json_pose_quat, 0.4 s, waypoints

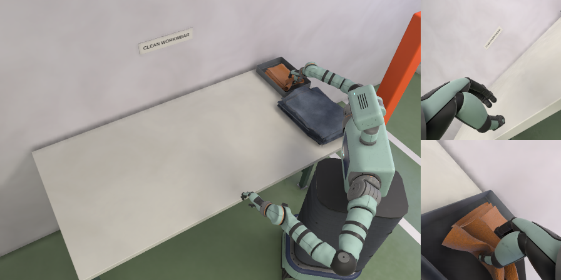R 314 -750 46, 6 -7 -100, 64 -76 9, 11, tips 13 26 105, 18 50 105, 4 50 105. L 520 228 133, 41 -30 -86, -70 51 -50, 26, tips 13 -20 104, 18 -59 106, 4 -59 105. Base. Camera 590 1148 1554, 8 -66 -75, -99 -15 3
{"right": {"position": [0.314, -0.750, 0.046], "rotation": [0.042, 0.938, 0.344, 0.015], "gripper": 0.011, "thumb": [0.013, 0.026, 0.105], "index": [0.018, 0.050, 0.105], "middle": [0.004, 0.050, 0.105]}, "left": {"position": [0.520, 0.228, 0.133], "rotation": [0.118, -0.435, 0.862, -0.232], "gripper": 0.026, "thumb": [0.013, -0.020, 0.104], "index": [0.018, -0.059, 0.106], "middle": [0.004, -0.059, 0.105]}, "base": [0.000, 0.000, 0.000]}

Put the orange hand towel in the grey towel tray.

{"right": {"position": [0.310, -0.745, 0.047], "rotation": [0.016, 0.939, 0.345, 0.006], "gripper": 0.023, "thumb": [0.012, 0.022, 0.104], "index": [0.018, 0.058, 0.105], "middle": [0.004, 0.057, 0.106]}, "left": {"rotation": [0.117, -0.435, 0.862, -0.233]}}
